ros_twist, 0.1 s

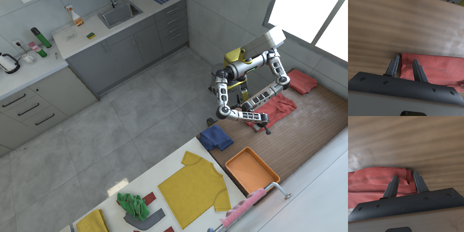R 459 -113 32, -2 12 -99, 14 -98 -12, 41. L 329 -140 33, 1 14 -99, -6 99 14, 37. Base. Camera 774 -822 1345, -51 11 -86, 43 89 -14

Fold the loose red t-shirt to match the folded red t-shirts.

right_twist: {linear: {x: 0.000, y: 0.000, z: -0.042}, angular: {x: 0.00, y: 0.00, z: 0.00}}
right_gripper: {position: 0.041}
left_twist: {linear: {x: -0.005, y: 0.001, z: -0.040}, angular: {x: -0.03, y: -0.01, z: 0.18}}
left_gripper: {position: 0.037}
cmd_vel: {linear: {x: 0.000, y: 0.000}, angular: {z: 0.00}}
